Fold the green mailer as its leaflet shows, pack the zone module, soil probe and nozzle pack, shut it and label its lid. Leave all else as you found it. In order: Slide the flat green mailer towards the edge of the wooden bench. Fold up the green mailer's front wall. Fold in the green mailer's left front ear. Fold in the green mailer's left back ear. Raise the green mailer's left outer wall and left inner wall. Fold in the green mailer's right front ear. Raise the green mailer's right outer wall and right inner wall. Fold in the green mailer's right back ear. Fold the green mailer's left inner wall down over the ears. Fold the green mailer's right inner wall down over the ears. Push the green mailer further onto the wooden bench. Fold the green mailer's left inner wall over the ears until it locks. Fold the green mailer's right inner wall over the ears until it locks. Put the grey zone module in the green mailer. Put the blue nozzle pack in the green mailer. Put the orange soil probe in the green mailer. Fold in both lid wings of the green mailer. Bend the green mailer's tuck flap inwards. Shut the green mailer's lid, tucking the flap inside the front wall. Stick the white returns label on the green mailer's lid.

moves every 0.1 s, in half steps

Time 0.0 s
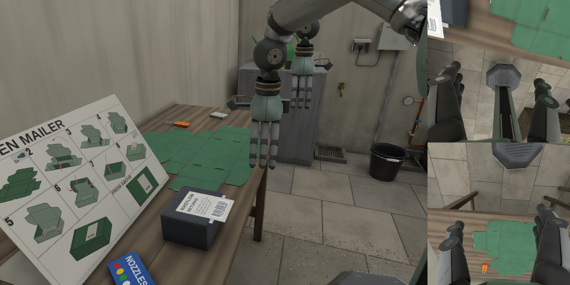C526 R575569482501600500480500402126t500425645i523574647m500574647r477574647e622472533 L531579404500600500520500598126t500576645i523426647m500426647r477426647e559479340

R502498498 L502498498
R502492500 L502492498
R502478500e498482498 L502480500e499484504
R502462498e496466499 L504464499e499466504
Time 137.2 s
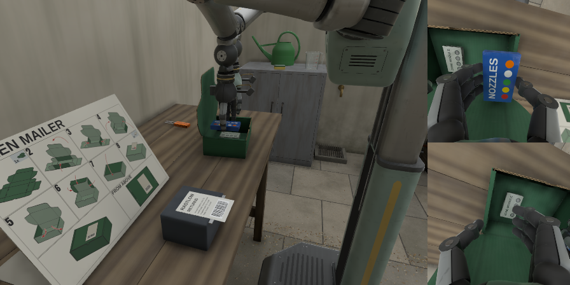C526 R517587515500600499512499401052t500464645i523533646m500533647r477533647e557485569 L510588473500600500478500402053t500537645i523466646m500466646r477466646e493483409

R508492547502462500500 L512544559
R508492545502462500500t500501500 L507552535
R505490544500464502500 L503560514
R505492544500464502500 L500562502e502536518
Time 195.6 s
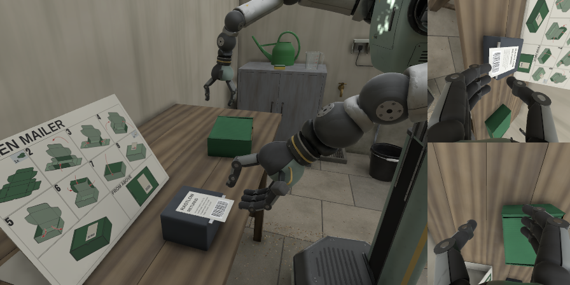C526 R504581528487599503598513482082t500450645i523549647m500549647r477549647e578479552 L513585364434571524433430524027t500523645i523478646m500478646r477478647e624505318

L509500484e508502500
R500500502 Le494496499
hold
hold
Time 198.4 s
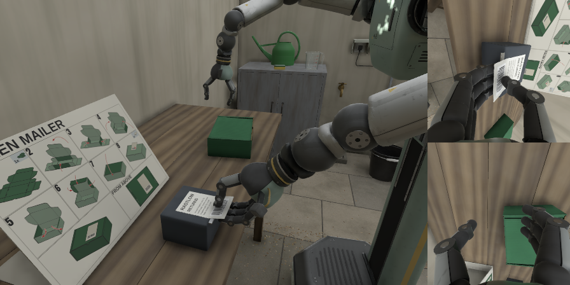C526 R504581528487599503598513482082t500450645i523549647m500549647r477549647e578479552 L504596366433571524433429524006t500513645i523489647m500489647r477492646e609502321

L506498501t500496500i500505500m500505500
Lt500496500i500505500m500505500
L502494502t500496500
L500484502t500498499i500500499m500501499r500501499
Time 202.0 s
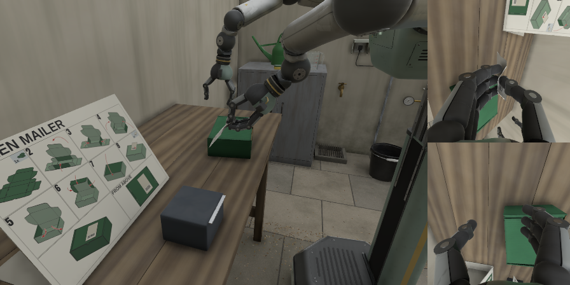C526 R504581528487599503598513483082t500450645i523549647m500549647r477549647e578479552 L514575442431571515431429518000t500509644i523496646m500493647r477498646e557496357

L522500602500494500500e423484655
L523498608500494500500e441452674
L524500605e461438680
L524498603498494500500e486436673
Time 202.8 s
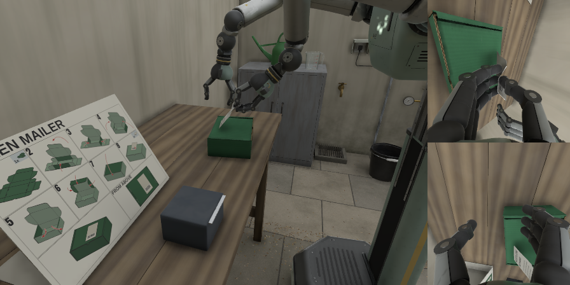C526 R504581529487599502598513482082t500450645i523549647m500549647r477549647e578479552 L523576487430570509431429513000t500509644i523496646m500493647r477498646e549475429

L514512565
L511520541
L506526517
R498498490 L504528501500500500500
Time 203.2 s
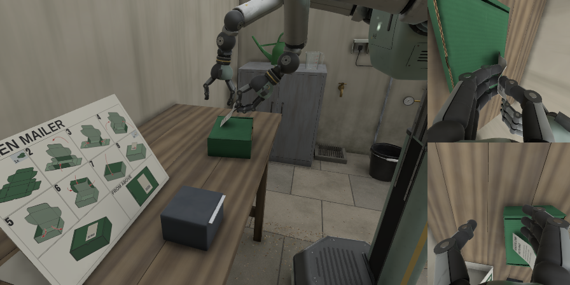C526 R504581529487599502598513482082t500450645i523549647m500549647r477549647e578479552 L524581495430571509430429512000t500509644i523496646m500493647r477498646e553478441

R485498458 L511530496
R472498426 L517528494
R469500412 L519528494
R472502414 L517528494
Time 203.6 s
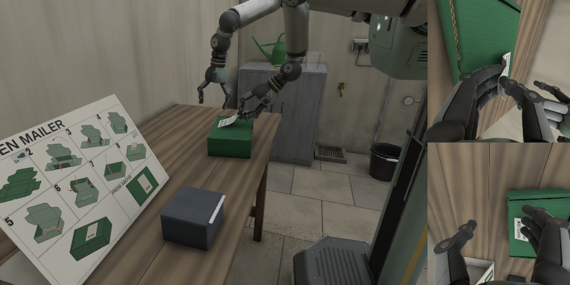C526 R497581514487599502598513483082t500450645i523549647m500549647r477549647e574482540 L527588495430571509430429512000t500509644i523496646m500493647r477498646e553483444

R480508426500498502500 L515526495
R491518440 L514524497e496528499
R499522455 L510514500
R504524462
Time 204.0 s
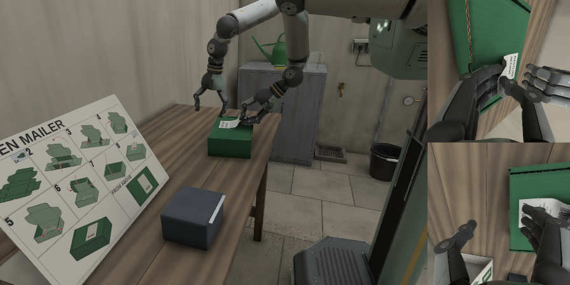C526 R495586501486599502598514483082t500450645i523549647m500549647r477549647e571487528 L529592494430571509430429512000t500509644i523496646m500493647r477498646e553488445

R506514478
R505504493
hold
hold
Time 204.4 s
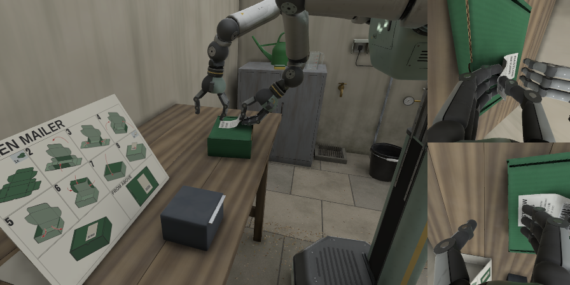C526 R495587500486599502598514483082t500450645i523549647m500549647r477549647e570489526 L529592494430571509430429512000t500509644i523496646m500493647r477498646e553488445

hold
hold
R502498500
L502498498
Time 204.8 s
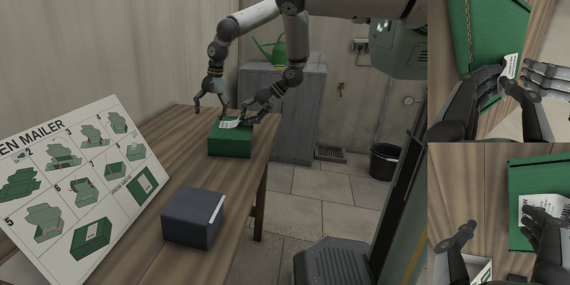C526 R495587500486599502598514483082t500450645i523549647m500549647r477549647e570489526 L529592494430571509430429512000t500509644i523496646m500493647r477498646e553488445

hold
hold
R504514499 L503500497
R504528501
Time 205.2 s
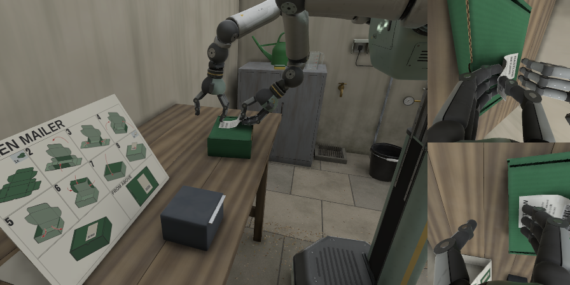C526 R495590500486599502598514483082t500450645i523549647m500549647r477549647e570490526 L529592494430571509430429512000t500509644i523496646m500494647r477498646e553488445

R504528501
R504522499
R504520499
R504518499
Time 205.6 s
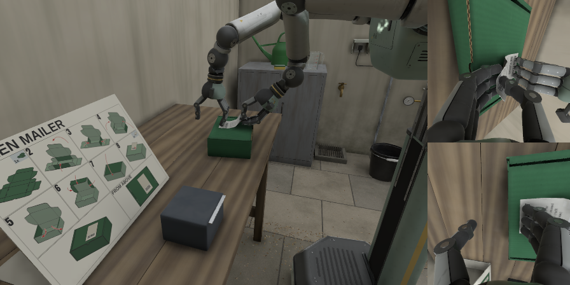C526 R495593500487599502598514483082t500450645i523549646m500549646r477549647e570493525 L530592494430570509431429512000t500509644i523496646m500493647r477498646e553488445

R504520499
Lt500499499m500502499
R502518500m500502501 L498496498t500499500m500501500
L498494498t500501500m500499500
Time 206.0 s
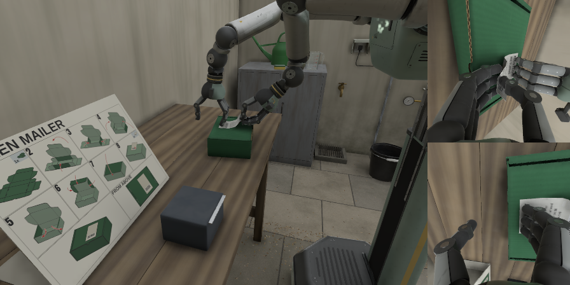C526 R495593500488599502598512483081t500450645i523549646m500549646r477549646e570494523 L529592494430571509430429512000t500509644i523496646m500493647r477498646e553488445

Ri500501501r500502500 L498494498i500499500r500499500
L496494499t500501500i500498500m500498500r500498500
Ri500502501m500502501 L496494501t500502500m500498500
L498494500t500504500i500496500m500496500r500496500
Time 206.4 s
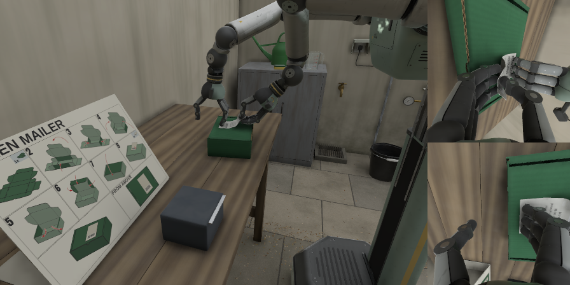C526 R495593500488599502598512483082t500450645i523549646m500549646r477549646e570494523 L529591494430571509430429512001t500511645i523495646m500492647r477497646e553487444

Rm500502501 L506494499t500506500i500492500m500492500r500491500
L514496497i500492501m500491500r500490501
Rm500502501 L522498495
Rr500501501 L526498497m500496499
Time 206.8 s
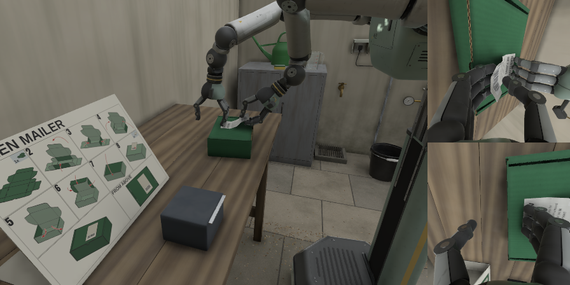C526 R495593500489599502598512483085t500450645i523552646m500552646r477550646e570494523 L531590493430570509431429512015t500516645i523487646m500483647r477487646e553487445

L524498497r500498500
Rm500498501 L524498497t500502500i500497500m500498499r500497500
Ri500498501r500499500 L530498496m500499499
Rm500498501 L536500494i500498500e516490525
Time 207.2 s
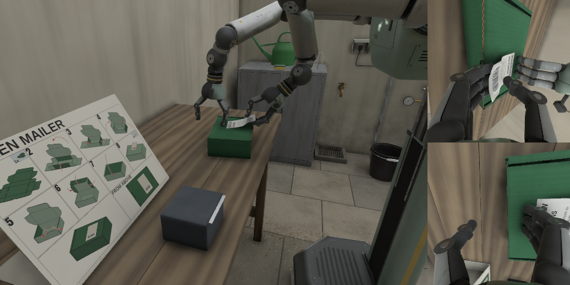C526 R495593500488599502598512483084t500450645i523551646m500552647r477551647e570494523 L537590492430571509430429512018t500517645i523484647m500482646r477484646e554488447

Rm500497501 L540500494m500501500e524480536
Ri500497501r500499500 L536498494e521488530
Rr500498500 L524498497m500502501
hold
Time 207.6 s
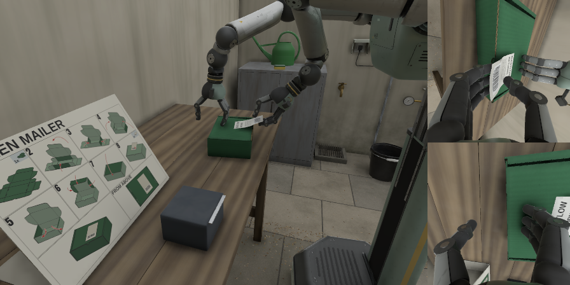C526 R496593500488599502598512483084t500450645i523550647m500551647r477550647e570494523 L543590491430570509431429512017t500518645i523484647m500483646r477484647e559485453

Rm500497500r500499500
Ri500497501 Lm500501500
Rm500496500
hold
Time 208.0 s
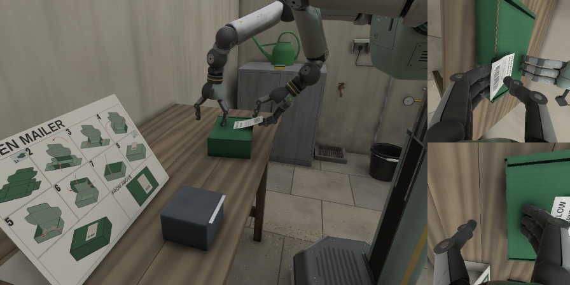C526 R496593500489599502598512483083t500449645i523550646m500550646r477549647e570494523 L543590491430571508430429512016t500518645i523484647m500484647r477484647e559485453

L500500500
Rr500501500
Rm500498501
Ri500496501
L500500500
Lm500501500
R498508500 L500502500t500497500i500503500m500504500r500503500
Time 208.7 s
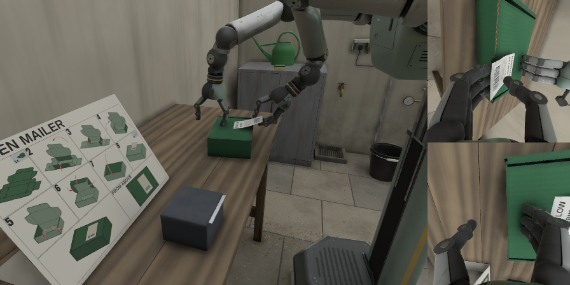C526 R496593500489599502598512483082t500449645i523550646m500549647r477549646e570494523 L543590492430571508430429512016t500518645i523484647m500484647r477484647e559485453

R498496498 Lt500496500i500505500m500505500r500505500
R494480501m500499500 L503502497t500496500i500505500m500505500
R493462506499502504500i500498500 L505502497t500496500i500505500m500505500r500505500
R492448510i500501500m500501500 L508502498t500496500i500505500m500505500r500505500
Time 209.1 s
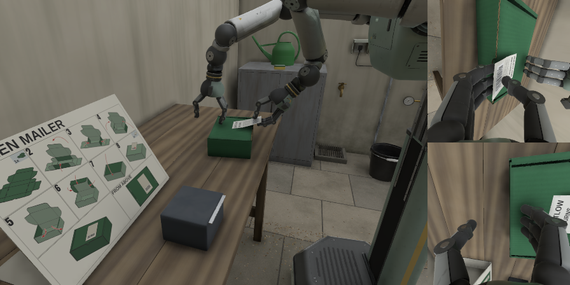C526 R494590500487599502598513483081t500449645i523547647m500548647r477550647e570491525 L543591491430571509430429512007t500514645i523489647m500490647r477489647e559486454

R491442514i500502499m500502500 L508502498t500496500i500505500m500505500r500505500
R492454512 L506502499t500496500i500505500m500505500r500505500
Lt500496500i500504500r500504500
R500496500i500501500 L498494498t500496501m500501500
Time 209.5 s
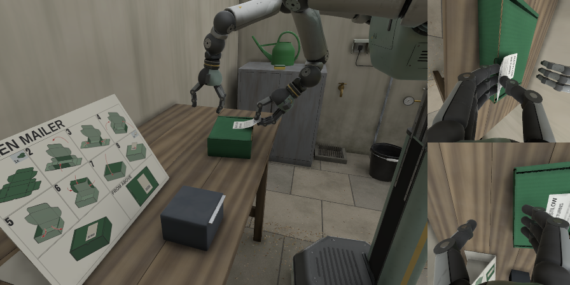C526 R492581503486599502597514482082t500449645i523549646m500549647r477550647e570487525 L543592492430571509430429512000t500510645i523495647m500494647r477494647e559486454

L493480497t500498499i500501499m500502499r500501499
L491470498m500503498e497468486
L488466501t500497498i500502499m500506498r500502499e504452491
L486466503e507452492
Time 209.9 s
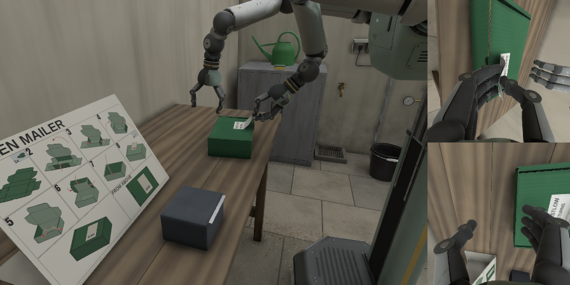C526 R492581503486599502597514482082t500449645i523549647m500549647r477550647e570487525 L541586491430571508430429512000t500509645i523496646m500494647r477496646e559480453

L482462504500502500500i500502500
L476462503
L472462502t500497499m500504499
L466466503
